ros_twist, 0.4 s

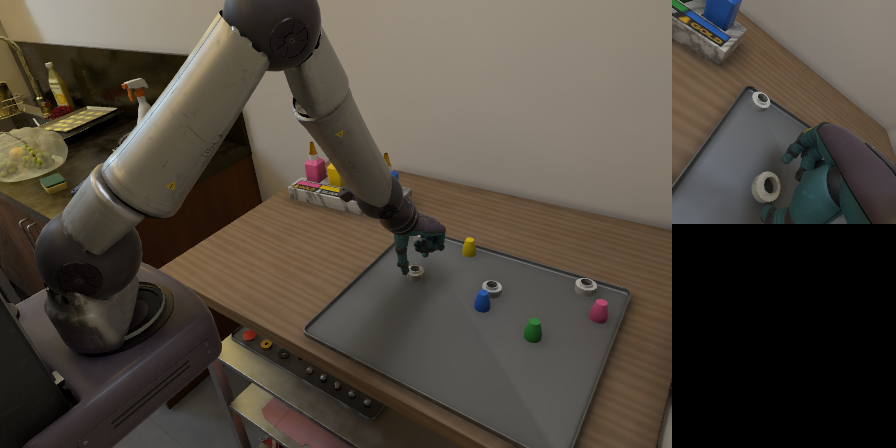R 560 -155 47, 0 0 -100, 100 -9 0, 34, tips 15 13 124, 15 80 126, 6 44 75, -10 40 66, -21 40 59. Base. Camera -98 -552 627, 63 57 -53, 62 -78 -11

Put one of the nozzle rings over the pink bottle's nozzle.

twist: {linear: {x: -0.001, y: 0.000, z: -0.016}, angular: {x: 0.00, y: 0.01, z: 0.00}}
gripper: {position: 0.029}
thumb: {thumb_x: 0.000, thumb_y: 0.013, thumb_z: 0.000}
index: {index_x: 0.000, index_y: -0.014, index_z: 0.000}
middle: {middle_x: 0.000, middle_y: 0.000, middle_z: 0.000}
ring: {ring_x: 0.000, ring_y: 0.000, ring_z: 0.000}
little: {little_x: 0.000, little_y: 0.000, little_z: 0.000}
cmd_vel: {linear: {x: 0.000, y: 0.000}, angular: {z: 0.000}}
